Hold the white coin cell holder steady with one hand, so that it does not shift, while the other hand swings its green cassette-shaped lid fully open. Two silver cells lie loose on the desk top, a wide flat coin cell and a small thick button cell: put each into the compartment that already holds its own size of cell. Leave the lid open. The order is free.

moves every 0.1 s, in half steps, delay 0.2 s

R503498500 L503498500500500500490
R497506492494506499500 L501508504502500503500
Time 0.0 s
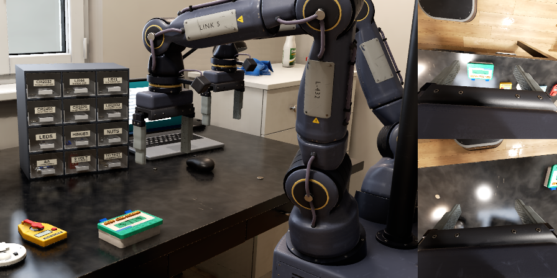C516 R513582587500600500433500426110e590512591 L482582503500600500433500426110e549506465

R487518480487516500500 L499522508505500506472
R480528470480526500500 L495540514510500510500
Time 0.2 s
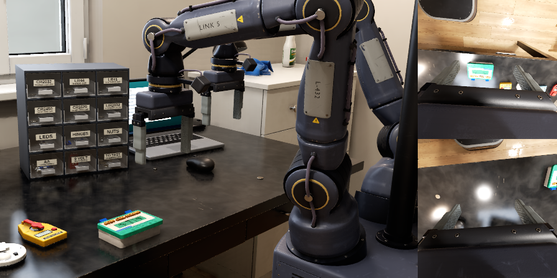C516 R512582587500600499432499427110e590512591 L482583503499600501433500426104e549506465

R479528466477528500500 L492554519512500513473
R478530464474530499500 L490562523515500516500
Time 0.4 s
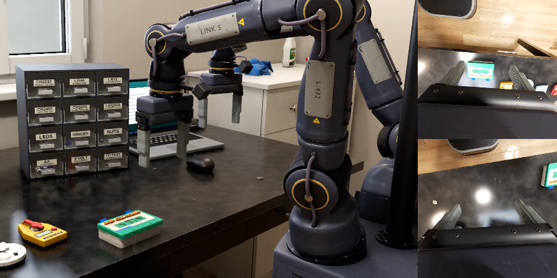C516 R510585583500600492425495434110e587513591 L481587505496600504433500426082e549506465

R475530464474530499500 L489564526516498518476
R474530465474530499500 L490564523516498518500
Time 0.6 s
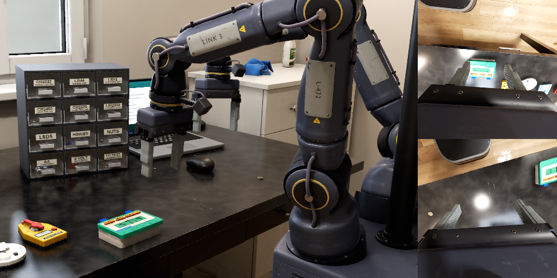C516 R507589579499598480417488446110e585515592 L480596508489599510433500426056e548506466

R475530464474530499500 L490566523513500518477
R475530464474530499500 L490566523514500519500
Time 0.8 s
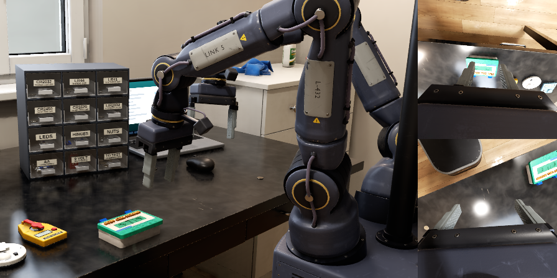C516 R504592576497596474413485454110e582517593 L479601510484598514434500425044e547505466

R475530464474530499500 L491564524516500518480
R474530465474530499500 L491562524516500518500
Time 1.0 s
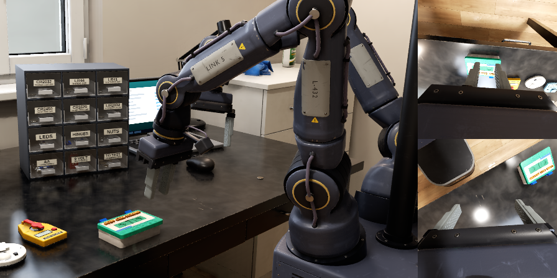C516 R501596571494593463407481468110e580519595 L477610513476595521434500425018e544505468

R475530466477530500500 L490560523515498516489
R474528465477530500500 L492550519512498513500
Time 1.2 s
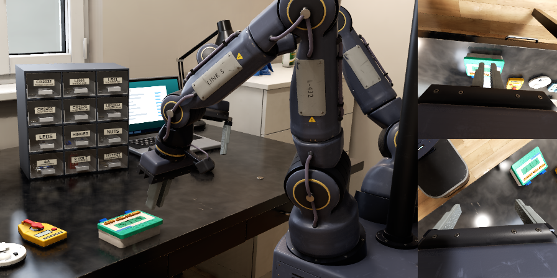C516 R498599568491590458405480477110e578521596 L476615515472593525433500425009e539506470

R475526466474528499500 L494536512508500511500
R473528468474530499500 L498520507
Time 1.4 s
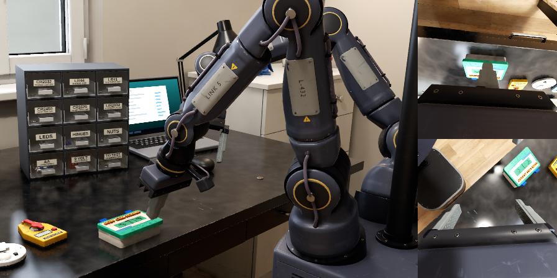C516 R495602564486586452403479490110e576522597 L475621517468590529434500425000e533507472

R473528468476530501500 L502508503502500503500
R473528468476530501500
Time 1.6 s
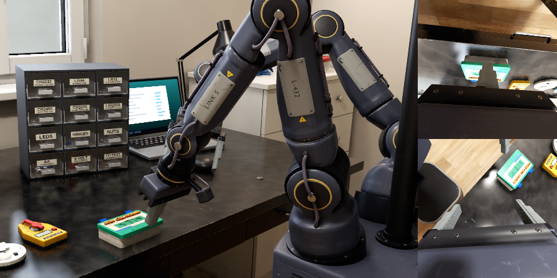C516 R492605561481582445402479503110e575524598 L474624518465589530434500425000e530507474

R472528469474530499500
R472526469476530498500
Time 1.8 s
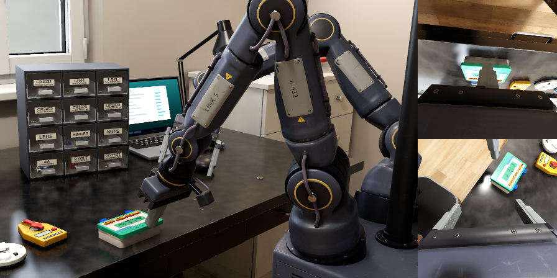C516 R488609556473575440404480519110e573527600 L474624518465588531434500425000e530507473

R473528468476530498500
R473526468476530501500
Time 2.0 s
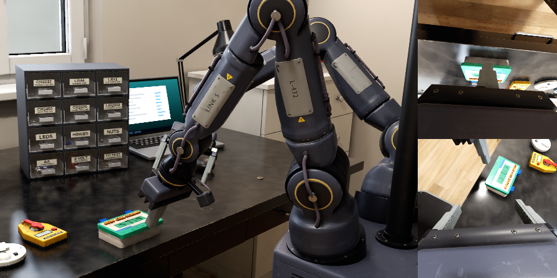C516 R485611554469571437405483528110e571530602 L474624518465588531434500425000e530507473

R473528470476530501500
R473526470476530501500
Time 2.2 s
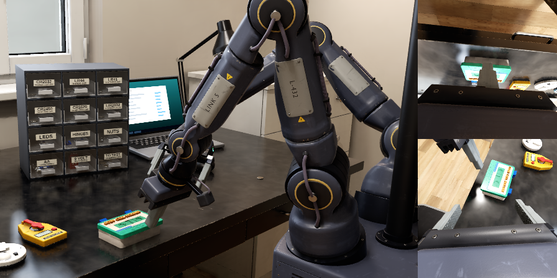C516 R482615551462566435409486540110e569533604 L474624518465588531434500425000e530507473

R471528472474530499500
R472524473477528500500
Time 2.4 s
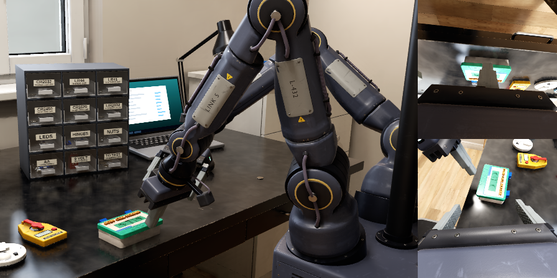C516 R479618547454560434414490550110e567537606 L474624518465588531434500425000e530507473

R476522475480524500500
R486514481486518501500
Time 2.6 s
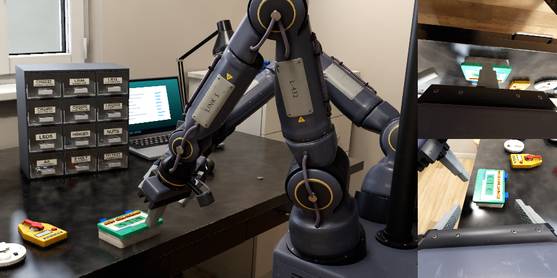C516 R475621544446553434421497562110e565543610 L474624518465588531434500425000e530507473

hold
R500498500498502501500
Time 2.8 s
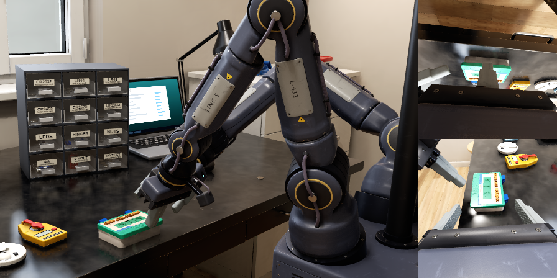C516 R474623542443551435424499565110e563548613 L474624518465588531434500425000e530507473

hold
hold
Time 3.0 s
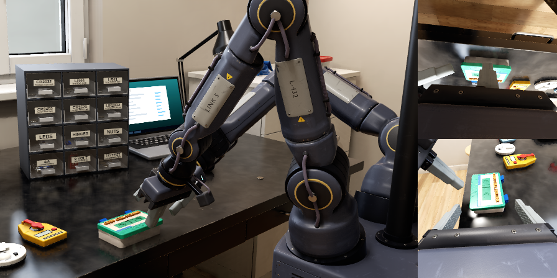C516 R474623542443550435425500566110e563549613 L474624518465588531434500425000e530507473

hold
hold
R504498499 L503496500
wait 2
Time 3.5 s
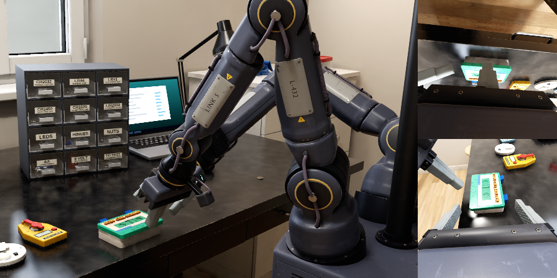C516 R474623542443550435425500566110e563549613 L474624518465588531434500425000e530507473

R503496500
L503498500
